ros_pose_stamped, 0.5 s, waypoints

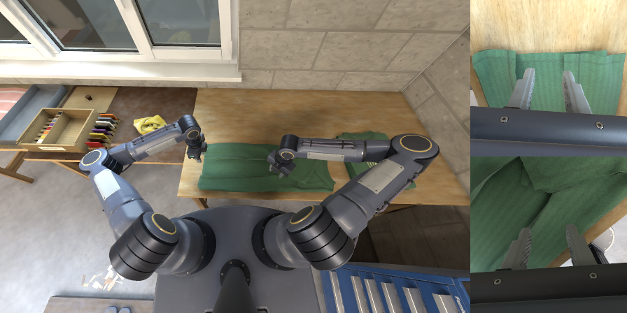R 353 -208 847, 0 0 -100, -72 -69 0, 42. L 442 148 863, 0 0 -100, 98 -19 0, 33. Base. Head -2 61. Camera 39 -3 1582, 48 -2 -88, -4 -100 0
right_pose: {position: {x: 0.3534, y: -0.2082, z: 0.8473}, orientation: {x: 0.920, y: -0.391, z: 0.000, w: 0.001}}
right_gripper: {position: 0.0421}
left_pose: {position: {x: 0.4421, y: 0.1480, z: 0.8627}, orientation: {x: -0.772, y: -0.636, z: 0.001, w: 0.002}}
left_gripper: {position: 0.0334}
base: {forward: 0.0000, left: 0.0000, turn_left: 0.000}
head: {pan: -0.042, tilt: 1.064}

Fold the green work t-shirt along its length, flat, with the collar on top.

right_pose: {position: {x: 0.3533, y: -0.2086, z: 0.8472}, orientation: {x: 0.920, y: -0.391, z: 0.000, w: 0.000}}
left_pose: {position: {x: 0.4645, y: 0.0135, z: 0.8340}, orientation: {x: -0.732, y: -0.681, z: 0.001, w: 0.002}}
head: {pan: -0.044, tilt: 1.063}
